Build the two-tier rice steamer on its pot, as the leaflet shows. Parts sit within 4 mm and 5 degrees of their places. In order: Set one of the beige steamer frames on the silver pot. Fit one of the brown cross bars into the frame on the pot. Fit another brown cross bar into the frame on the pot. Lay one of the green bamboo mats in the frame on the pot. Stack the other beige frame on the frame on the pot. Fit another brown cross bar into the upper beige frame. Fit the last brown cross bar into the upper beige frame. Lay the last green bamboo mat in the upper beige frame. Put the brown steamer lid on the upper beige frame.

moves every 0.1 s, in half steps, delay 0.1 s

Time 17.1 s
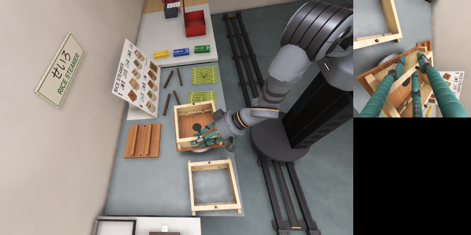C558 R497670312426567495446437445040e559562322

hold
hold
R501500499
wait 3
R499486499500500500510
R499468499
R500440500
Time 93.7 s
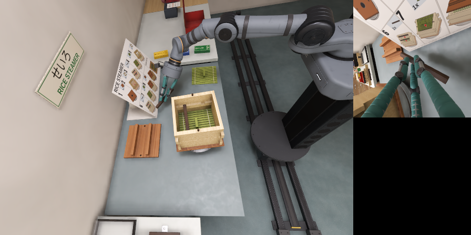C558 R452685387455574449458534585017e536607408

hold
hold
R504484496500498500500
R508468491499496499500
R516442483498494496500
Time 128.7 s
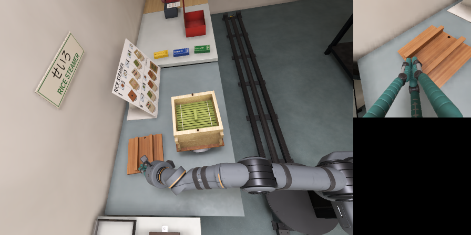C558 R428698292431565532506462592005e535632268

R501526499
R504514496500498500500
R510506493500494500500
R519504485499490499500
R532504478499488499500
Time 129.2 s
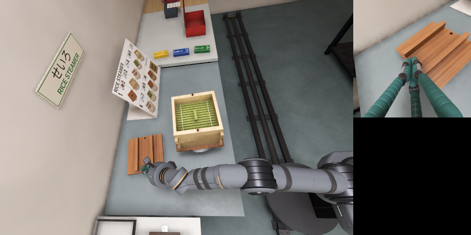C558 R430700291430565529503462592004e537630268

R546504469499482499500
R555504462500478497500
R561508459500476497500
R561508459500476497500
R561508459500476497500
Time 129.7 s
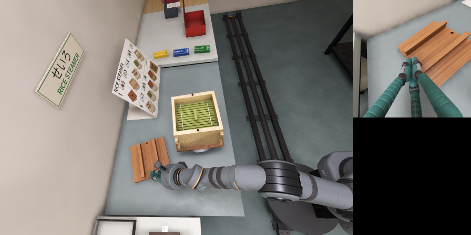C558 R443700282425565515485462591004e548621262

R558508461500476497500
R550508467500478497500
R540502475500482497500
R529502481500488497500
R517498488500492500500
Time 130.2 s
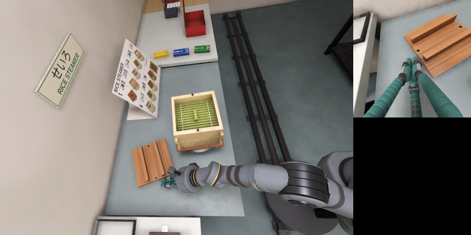C558 R456701274424565502469462587005e557618260

R508490494
R504480498
R500462500
R497450500
R499452501
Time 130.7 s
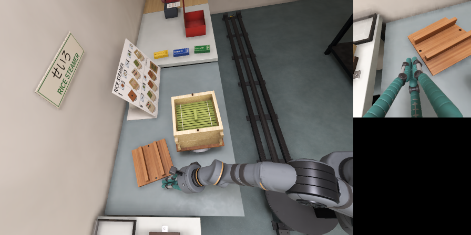C558 R456693274424565500468462587005e559612261

R500464500
R500482500
R500494500
hold
hold
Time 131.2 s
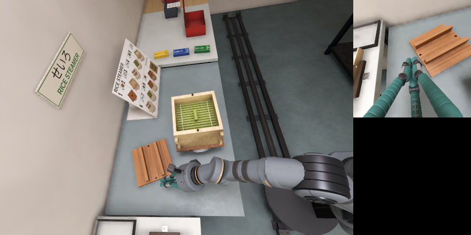C558 R456688274424565500468462587005e560607262

hold
R499492504503502500540
R496482510510502501540
R492474520517504502540
R488472527524504504540
R485480533530506503533
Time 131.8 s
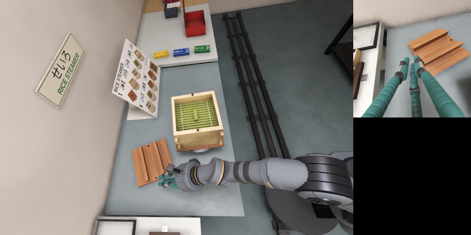C558 R455684277424564508470454583025e561606260

R486490536534508502500
R484498537535510500500
R486502539535510498500
R486504539535510495500
R486504536534510493500
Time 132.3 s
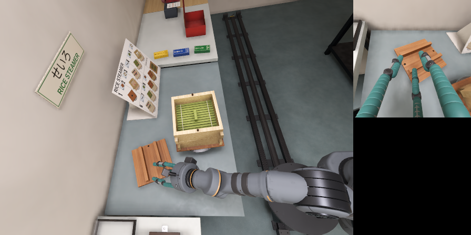C558 R451683287425558532475431567054e557613254

R486504536532512492500
R486504536532512489500
R486506536531510488500
R487508534529510486500
R490508529526510486500
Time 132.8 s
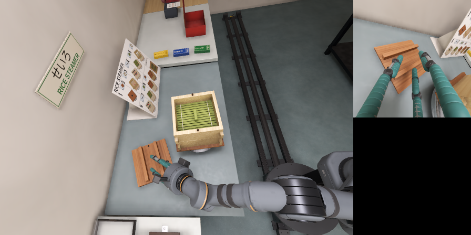C558 R448684296435552555473416547054e548621253

R492508523522508488500
R496508516514506491500
R497508509
R499506501503500500500
R500502500
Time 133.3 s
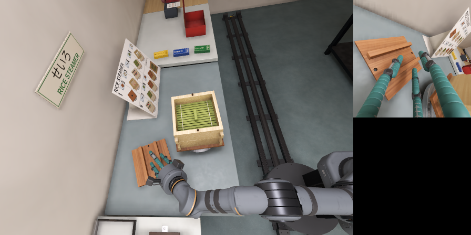C558 R446686301442549565468413537054e543627253

R500500500500500500500
hold
hold
hold
R500510500
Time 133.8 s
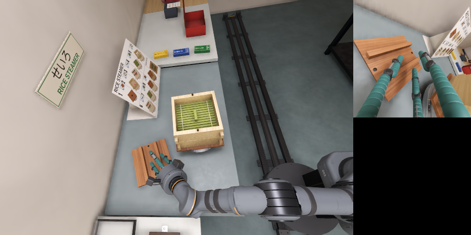C558 R446687301442549566468413536054e543627253

R499520501
R499530501
R500534500
R499534499
R500532500
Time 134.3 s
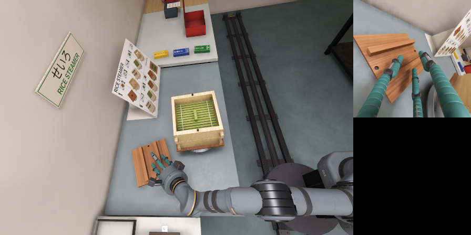C558 R446694301442549566468413536054e541631253

R500524500
R500516500
R500506500
hold
hold
hold
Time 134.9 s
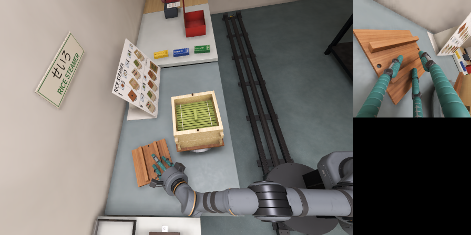C558 R446698301442548566468412536054e541634252

hold
R500502500
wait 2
R500504500499500499470
R500506500e503510497
Re500510497
R499506499
hold
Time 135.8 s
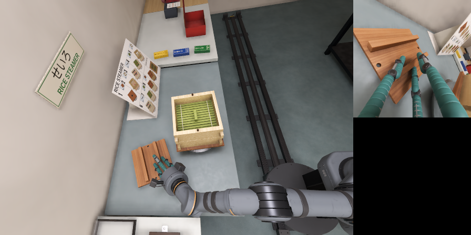C558 R446698301443549566468413537036e541635252

hold
hold
hold
hold
hold
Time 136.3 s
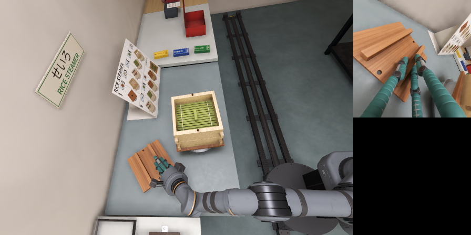C558 R446699301443549566467413537025e541635252

hold
R499496499
hold
hold
hold
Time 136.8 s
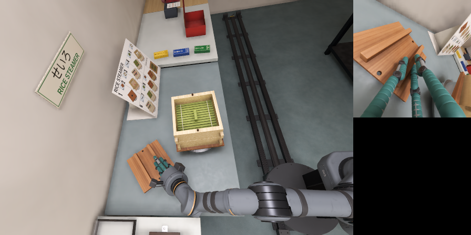C558 R446698301442549565467413537024e541635252

R499500501500500500476
hold
hold
hold
hold
hold
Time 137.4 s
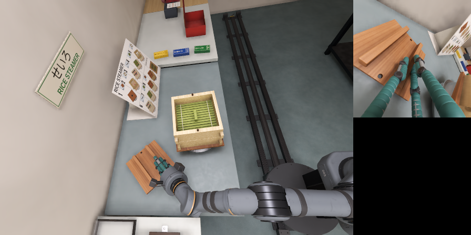C558 R446699301443549565467413537020e540635252

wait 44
R501496499
R501486499
R500470500
R501442501501502501500
R503418503
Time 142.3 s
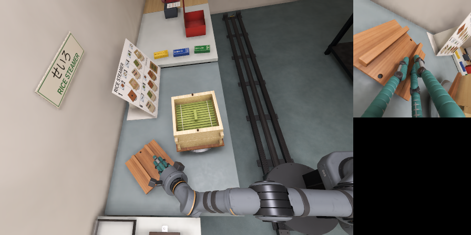C558 R446692301443549566467413536020e542631252

R504400501
R506394503
R504392501500502503500
R504390504
R503392503501502501500
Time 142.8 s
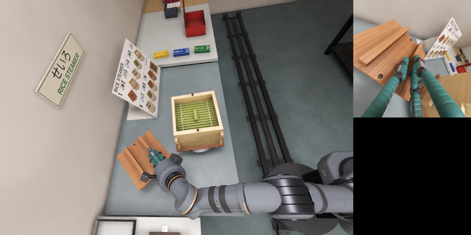C558 R447665301443549566468413537020e547616254

R504392504501502501500
R503392503503502503500
R506394503
R513404507502504504500
R524420515504508504500
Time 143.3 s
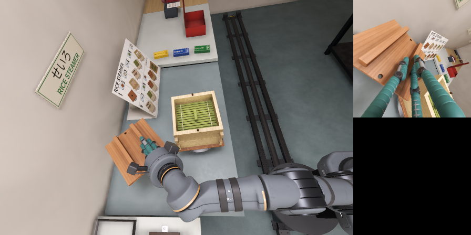C558 R449637302444548568469412537020e549611256

R546442524507516507500
R566462532507522507500
R586478540509526505500
R596490547507530504500e545472485
R600496548504532501500
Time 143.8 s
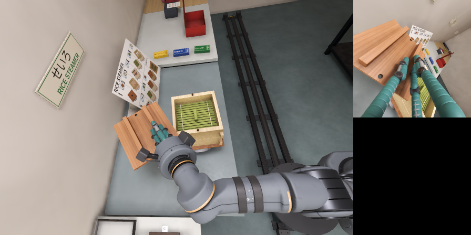C558 R467628312457540581481408535020e558603254

R602498546501532499500
R603502548499532499500
R603504548496532499500
R596506544493530499500
R586508540490528499500
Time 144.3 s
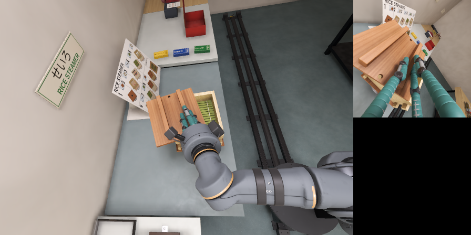C558 R494628324480542588491409541020e567597255

R572510535489524498500
R559514528490520499500
R536518517494512500500
R516520507497506500500
R504514498
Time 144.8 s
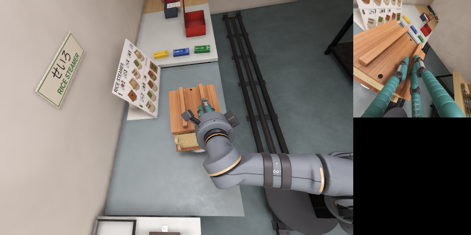C558 R506632330493549587496413549020e570596258

hold
hold
hold
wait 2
R500504503
R500508506
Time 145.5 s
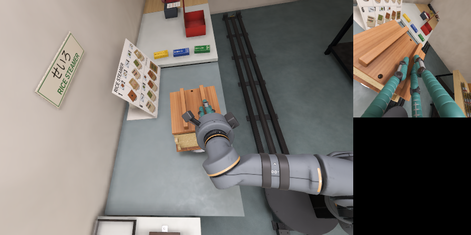C558 R506633330494549587496413549020e570596258

R500510506
R501508501
R501506499
R501508499
R500510500
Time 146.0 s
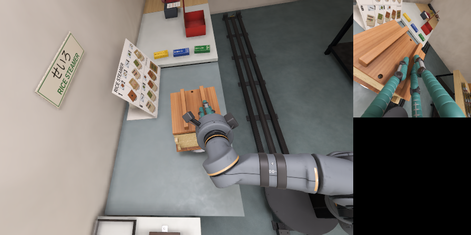C558 R507635331494549587496413549020e570596258

R500510497
R500510497
R501508499
R500504500
hold
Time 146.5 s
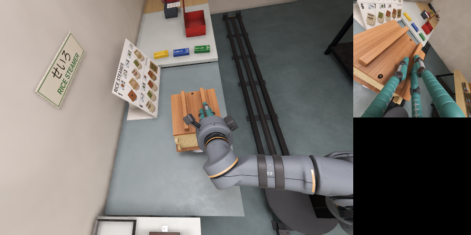C558 R507638331493549587496413549020e570596257

hold
R500500500500500500515
hold
hold
hold
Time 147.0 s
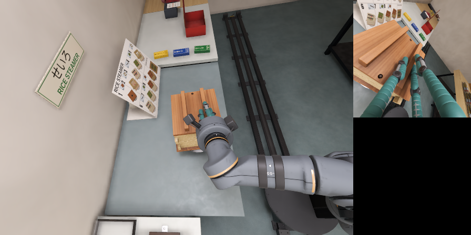C558 R507638331494549587496413549033e569596257

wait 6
R500502500
hold
hold
R500486500
R501468499
